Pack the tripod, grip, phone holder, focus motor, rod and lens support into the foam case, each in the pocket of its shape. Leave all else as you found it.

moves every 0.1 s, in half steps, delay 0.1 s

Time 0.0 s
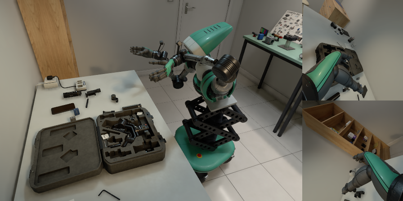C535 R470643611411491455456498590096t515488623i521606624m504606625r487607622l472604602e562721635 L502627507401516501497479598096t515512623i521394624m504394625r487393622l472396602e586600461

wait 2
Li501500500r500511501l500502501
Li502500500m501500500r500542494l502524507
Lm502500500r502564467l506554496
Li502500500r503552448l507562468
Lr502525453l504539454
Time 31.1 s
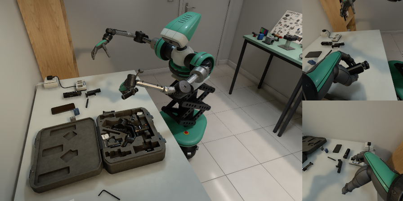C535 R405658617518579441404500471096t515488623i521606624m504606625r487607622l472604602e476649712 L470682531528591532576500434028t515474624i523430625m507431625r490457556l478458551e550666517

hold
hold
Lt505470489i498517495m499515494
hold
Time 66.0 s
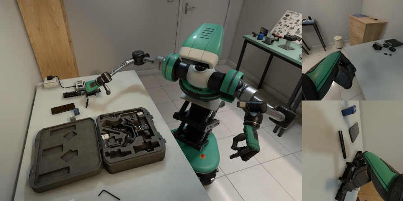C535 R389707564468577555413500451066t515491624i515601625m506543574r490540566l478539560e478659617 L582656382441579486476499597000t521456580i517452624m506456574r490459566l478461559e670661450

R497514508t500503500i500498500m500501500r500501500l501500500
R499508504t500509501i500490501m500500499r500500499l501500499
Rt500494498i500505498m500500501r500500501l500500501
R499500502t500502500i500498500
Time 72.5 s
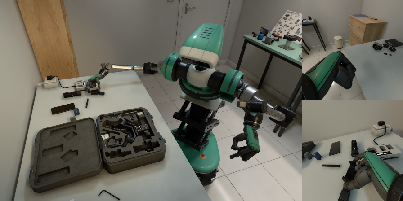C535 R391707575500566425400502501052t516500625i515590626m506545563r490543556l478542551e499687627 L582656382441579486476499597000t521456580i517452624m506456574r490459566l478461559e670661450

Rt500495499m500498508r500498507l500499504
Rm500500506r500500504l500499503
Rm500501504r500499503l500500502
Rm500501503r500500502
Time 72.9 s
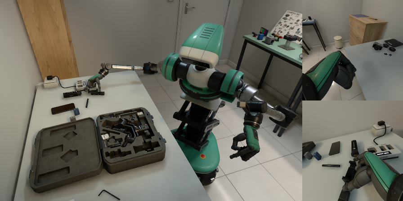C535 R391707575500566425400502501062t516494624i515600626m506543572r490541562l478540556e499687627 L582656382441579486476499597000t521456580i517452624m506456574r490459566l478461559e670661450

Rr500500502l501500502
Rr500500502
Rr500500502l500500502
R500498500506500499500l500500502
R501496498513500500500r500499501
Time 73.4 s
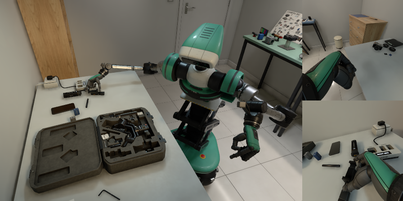C535 R391707575500566425400502501063t516494624i515600626m506544574r490541565l478540558e499687627 L582656382441579486476499597000t521456580i517452624m506456574r490459566l478461559e670661450

R501492496526500499500
R500488493540500500500
R500484490550500500500
R500484490554500498500
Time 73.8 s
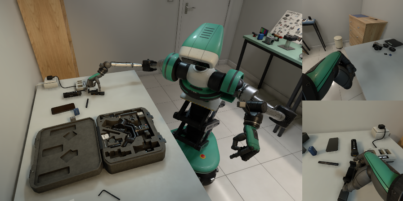C535 R392706574501581442400502502063t516494624i515600626m506544574r490540566l478540560e497681628 L582656382441579486476499597000t521456580i517452624m506456574r490459566l478461559e670661450

R498486489557498498500
R500486487556498500500
R500488487556498500500
R500490487556500500500
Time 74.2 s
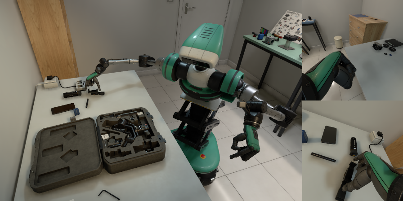C535 R392703573503598479400503502063t516494624i515600626m506544574r490540566l478540560e489670627 L582656382441579486476499597000t521456580i517452624m506456574r490459566l478461559e670661450

R501494486556500500500
R501498486556498500500
R498500486556498500500
R500502487556498500500
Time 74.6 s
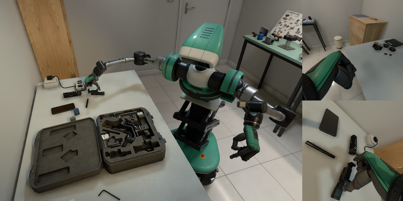C535 R392703571503598521400503502063t516494624i515600626m506544574r490540566l478540560e480661619 L582656382441579486476499597000t521456580i517452624m506456574r490459566l478461559e670661450

R500504487556498502500
R501506486554498501500
R500506487553498500500
R501506488548498499500
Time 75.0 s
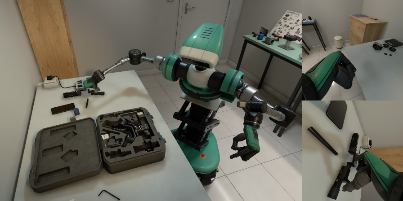C535 R392703569503581559400502502063t516494624i515600626m506544574r490540566l478540560e472653607 L582656382441579486476499597000t521456580i517452624m506456574r490459566l478461559e670661450

R502506491536498499500
R501504496523500500500
R500500500512500501500
R500498500504500501500
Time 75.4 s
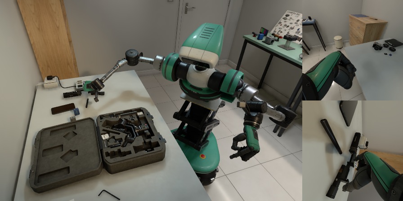C535 R392704569503565576400502502063t516494624i515600626m506544574r490540566l478540560e468649596 L582656382441579486476499597000t521456580i517452624m506456574r490459566l478461559e670661450

hold
hold
R502504501
R502508504500498500500t500504501i500499500
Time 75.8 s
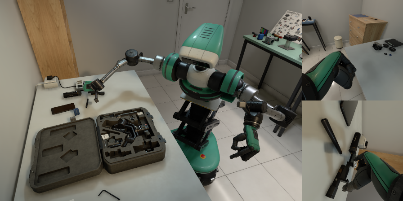C535 R392704568502564577400502502063t516494624i515600626m506544574r490540566l478540560e467649595 L582656382441579486476499597000t521456580i517452624m506456574r490459566l478461559e670661450

R502514507500494500500i500497500
R504516508500494500500
R502514507500496500500t500505501i500497501
R502510504t500515501i500488502m500500497r500501498l501500498
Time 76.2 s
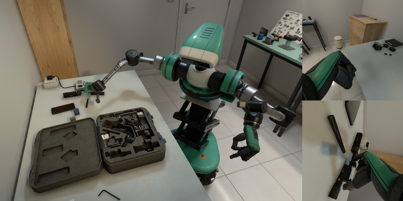C535 R392707570500564577400502499058t516497625i515597626m506544574r490540566l478540560e468650597 L582656382441579486476499597000t521456580i517452624m506456574r490459566l478461559e670661450

Rt500502500i500497500m500500499r500501500l501500500
Rt500510501i500487501m500500498r500500499l501500499
Rt500519500i501479500m500500497r500500497l500500498
Rt501529498i502470498r500500497
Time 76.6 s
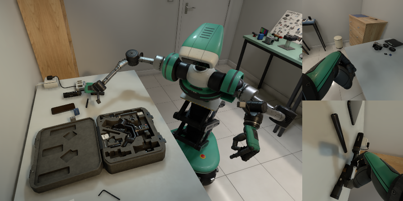C535 R392708570499564577400502498046t516505626i515589627m506544572r490541565l479540559e468651598 L582656382441579486476499597000t521456580i517452624m506456574r490459566l478461559e670661450

R500498500t501528497i502473497m500500497r500500497l501500497
R500490500m500500497r500500497
R500480500m500500497l501501498
R500466500m500500497r500500497l500500498
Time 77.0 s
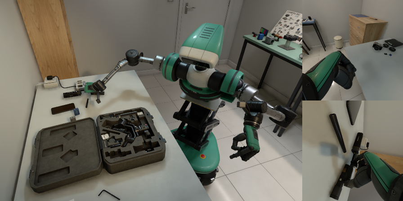C535 R392707570499564577400501498044t516506626i516587627m506544568r490540561l479540555e468650598 L582656382441579486476499597000t521456580i517452624m506456574r490459566l478461559e670661450

R500458500m500500497l500500498
R502462501m500500497r500501497l500500498
R502472501
Rm500501498l500501498
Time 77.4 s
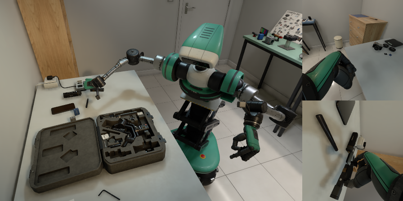C535 R392699570499564577400501498044t516506626i516587627m506544564r490541558l479540553e469650600 L582656382441579486476499597000t521456580i517452624m506456574r490459566l478461559e670661450

R500494500
Rr499501499
hold
R500498500
R503488492497498500500
R508472483493498500500
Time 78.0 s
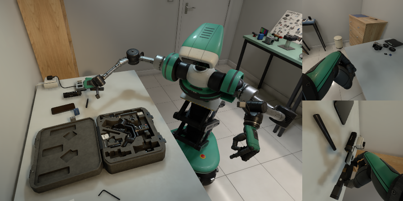C535 R392698570499564577400502498044t516506626i516587627m506545563r490542556l478541551e469649600 L582656382441579486476499597000t521456580i517452624m506456574r490459566l478461559e670661450

R513448470488500499500
R520430455483500499500
R526426437476498499500
R531432426471498498500
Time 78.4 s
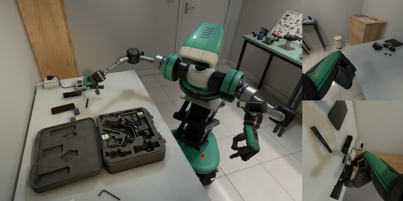C535 R395688563499570571400501497044t516506626i516587627m506545563r490542556l478541551e469647600 L582656382441579486476499597000t521456580i517452624m506456574r490459566l478461559e670661450

R537450415465498496500e495484484
R540468407460498497500e495492484
R541484403455498496500
R543492397452498496500
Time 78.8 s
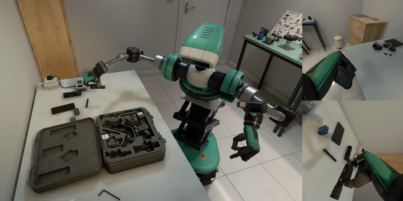C535 R402678544499586551400502495044t515506626i516587627m506545563r490542556l478541551e468644597 L582656382441579486476499597000t521456580i517452624m506456574r490459566l478461559e670661450

R544494396452498496500
R544496396455498496500
R543498397455498496500
R543498397455498496500t502527497r500501499l500501500
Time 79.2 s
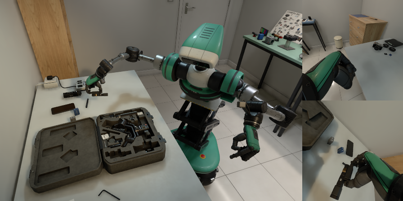C535 R412677520500598519400502492044t515506626i516587627m506545563r490542556l478541551e468641593 L582656382441579486476499597000t521456580i517452624m506456574r490459566l478461559e670661450

R543498397458498496500
R544498396458498496500
R543498394458496496500e492506474
R543498394460496497500
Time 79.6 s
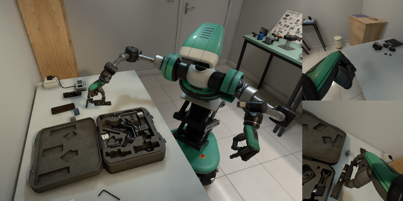C535 R421676496503599487401502490044t516506625i516587627m506545563r490543556l478542551e467640588 L582656382441579486476499597000t521456580i517452624m506456574r490459566l478461559e670661450

R542500396461498495500
R543500394461498495500
R542500396462498497500
R539500402465498496500
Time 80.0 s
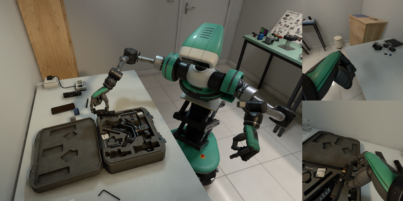C535 R431676472507591459401502487044t516506625i516587627m506545563r490543556l478542551e465640580 L582656382441579486476499597000t521456580i517452624m506456574r490459566l478461559e670661450

R534500415471498495500
R525500434477498497500e501496466
R517500455483500499500e503494477
R509500474488500499500
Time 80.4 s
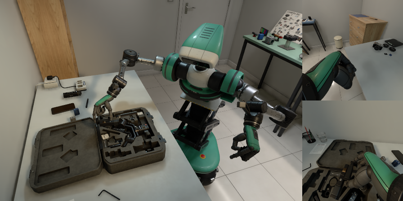C535 R439675452511580441401502485044t516506625i516587627m506545563r490543556l478542551e465639571 L582656382441579486476499597000t521456580i517452624m506456574r490459566l478461559e670661450

R504498488
hold
R499498502499500502500t503527498
hold
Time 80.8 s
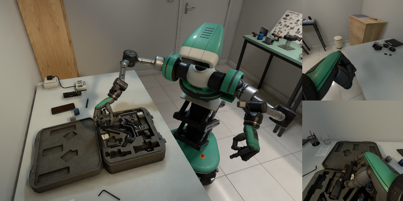C535 R440675448511577437401502485044t516506625i516587627m506545563r490543556l478542551e466639568 L582656382441579486476499597000t521456580i517452624m506456574r490459566l478461559e670661450

hold
hold
hold
R500500500 B502500504
B509499515
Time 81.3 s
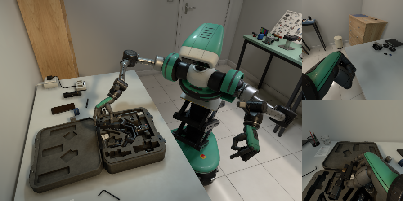C535 R440675448511577437401501485044t517506626i516587627m506545563r490543556l478542551e466639569 L582656382441579486476499597000t521456580i517452624m506456574r490459566l478461559e670661450

R501500498 B517498529
B524498540
B526499543
B523499538
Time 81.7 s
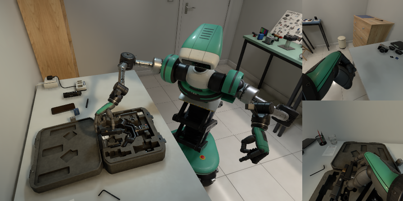C535 R445675432516577438403501477044t517506626i516587627m506545563r490543556l478542551e461639554 L591656377442579481468500595000t521456580i517452624m506456574r490459566l478461559e674661451

B515499527
B506499512
hold
hold
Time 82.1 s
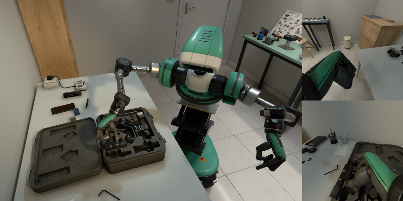C535 R452676413521577440405501469044t517506626i516587627m506545563r490543556l478542551e458639537 L603657370443579477461499592000t521456580i517452624m506456574r490459566l478461559e679661452

hold
hold
hold
hold
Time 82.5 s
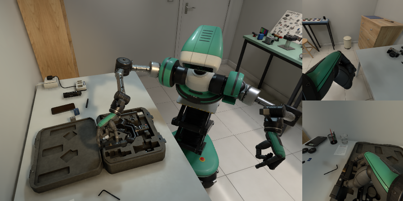C535 R452675414521577439405501469044t517506626i516587627m506545563r490543556l478542551e458639537 L602656371444579477461499592000t521456580i517452624m506456574r490459566l478461559e679661452

hold
R500502500
R500510500
R500520500
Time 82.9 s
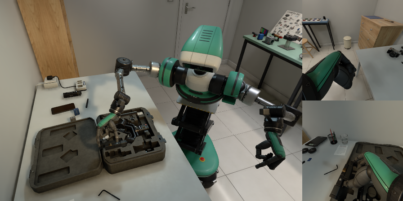C535 R452675414521577439405501469044t517506626i516587627m506545563r490543556l478542551e458639537 L602656371444579477461499592000t521456580i517452624m506456574r490459566l478461559e679660452

R500526500t501527498
R500530500e502494494
R500532500
R500526500
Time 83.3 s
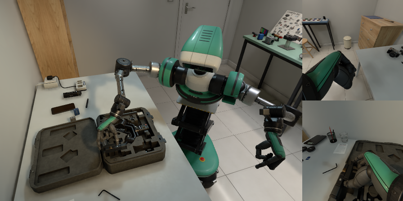C535 R452681414521577439405501469045t516506626i516587627m506545563r490543556l478542551e458639537 L602656371444579477461499592000t521456580i517452624m506456574r490459566l478461559e679661452

R499524502
R499514502
R500506500
hold
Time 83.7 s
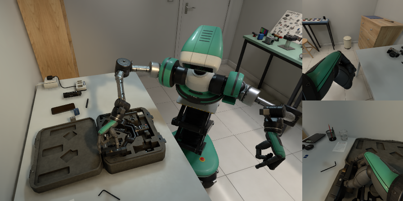C535 R452686414521577439405501469045t516506626i516587627m506545563r490543556l478542551e458640536 L602656371444579477461499592000t521456580i517452624m506456574r490459566l478461559e679661452

R500500500
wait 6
R502498501
R505500504
R508502506
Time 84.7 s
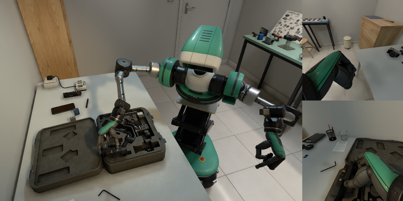C535 R452687414521577439405501469045t516506626i516587627m506545563r490543556l478542551e458640536 L602656371444579477461499592000t521456580i517452624m506456574r490459566l478461559e679661452

R510502507
R511502506
R509502504499500502500
R509502504
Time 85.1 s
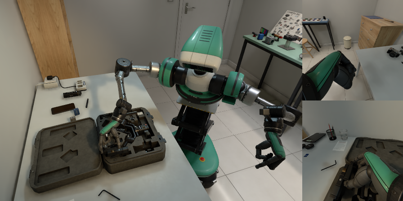C535 R454688415521577439405501469045t516506626i516587627m506545563r490543556l478542551e458640537 L602656371444579477461499592000t521456580i517452624m506456574r490459566l478461559e679661452

R510502507
R508502506
R506502505500498500500
R504504501
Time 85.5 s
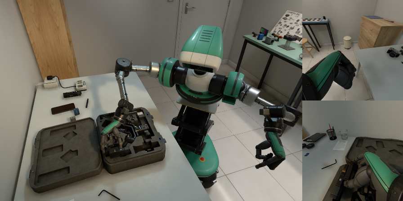C535 R456688416520577439405501469045t516506626i516587627m506545563r490543556l478542551e458641538 L602656371444579477461499592000t521456580i517452624m506456574r490459566l478461559e679661452

R502504501
R500504500
R500506500e501496498
R502508501e502490497
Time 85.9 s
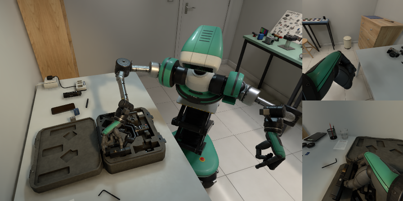C535 R456689416521577439405501468045t516506626i516587627m506545563r490543556l478542551e458641538 L602656371444579477461499592000t521456580i517452624m506456574r490459566l478461559e679661452

R502508501e502492497
R500510500e501496498
R500506500
hold
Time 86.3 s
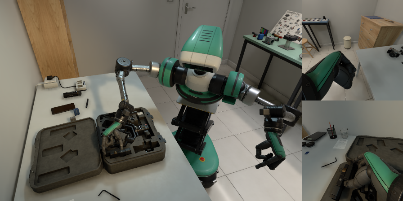C535 R456691416521577439405501468045t516506626i516587627m506545563r490543556l478542551e458639537 L602656371443579476461499592000t521456580i517452624m506456574r490459566l478461559e679660452

hold
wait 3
R499498502t500528498
hold
hold
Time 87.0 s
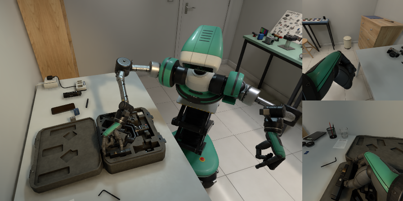C535 R456692416521577439405501468044t515506626i516587627m506545563r490543556l478542551e458639537 L602656371444579477461499592000t521456580i517452624m506456574r490459566l478461559e679660452

Rt502526498i501476498
Rt501513500i500488500
Rt501500500i501500500
Rt500499500i500501500
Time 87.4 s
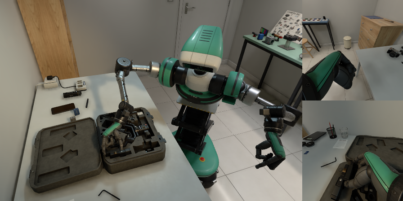C535 R456692416521577439405501468045t515506626i515587627m506545563r490543556l478542551e458639537 L602656371444579477461499592000t521456580i517452624m506456574r490459566l478461559e679660452

Rt500498500i500501500
Rt500498500i500501500
Rt500497501i500503501
Rt500493500i500508500m500499505r500499502l500500502
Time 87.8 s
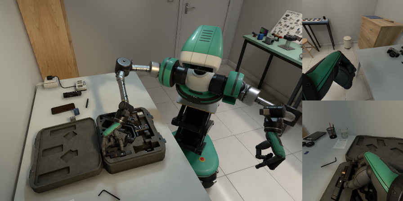C535 R456692416521577439405501468049t515503626i516590627m506545563r490543556l478542551e458639537 L602656371444579477461499592000t521456580i517452624m506456574r490459566l478461559e679660452

Rt500492499i499508499m500500506r500498506l501498505
Ri499506498m500500507r500499505l501497505
Rt500496499i499505499m500500506r500499503l501498505
R502494501m500499505r500498503l500500503
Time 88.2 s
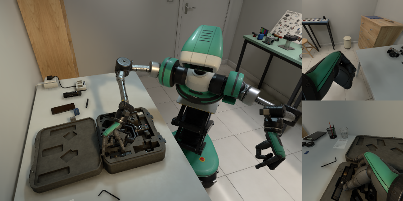C535 R456692416521577439405501468061t515495625i515597626m506544570r490541561l478540556e458639537 L602656371444579477461499592000t521456580i517452624m506456574r490459566l478461559e679660452

R500490503t500498500r500498503l500500502
R500480503m500500502r500499503l500500502
R499470504
R499464504r500501501l501500501
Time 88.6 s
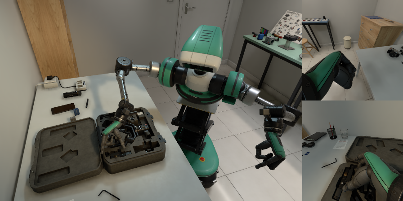C535 R456689417521577439405501468064t515493624i515601625m506544574r490539564l478539559e458639538 L602656371444579477461499592000t521456580i517452624m506456574r490459566l478461559e679660452

R499466504r500501501
R499472502r500501501
R500482500
R500490500r500500501 L500500500
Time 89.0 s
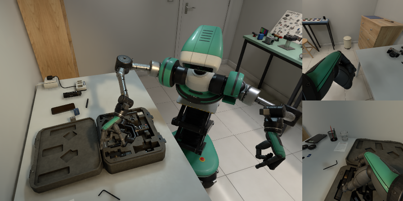C535 R456682417521577439405501468064t515493624i515601625m506544574r490540565l479539559e458636539 L602656371444579477461499592000t521456580i517452624m506456574r490459566l478461559e679660452

hold
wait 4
R500502500
hold
hold
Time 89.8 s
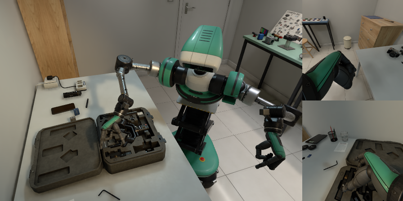C535 R456682417521577439405501468064t515493624i515601625m506544574r490540566l479539559e458636539 L602656371444579477461499592000t521456580i517452624m506456574r490459566l478461559e679660452

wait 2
Rt500499500i502501500m500500506
Rt500498500i505503500m499506525
Rt500496499i507504499m499531545
Ri507504499m501557543
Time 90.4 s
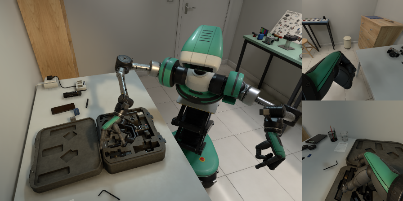C535 R456682417521577439405501468066t515492624i517602625m505543582r490540566l479539559e458636539 L602656371444579477461499592000t521456580i517452624m506456574r490459566l478461559e679660452

Rt500497499m504554526
Rm500534506
Rm499515500
hold
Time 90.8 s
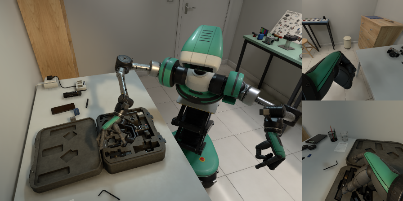C535 R456682417521577439405501468096t515488623i523604625m508600625r490540566l479539559e458636539 L602656371444579477461499592000t521456580i517452624m506456574r490459566l478461559e679660452

hold
hold
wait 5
R490498513497502500500t500508502i500496501m500496500
R478498529496506499500t500514502i500491501m500490500
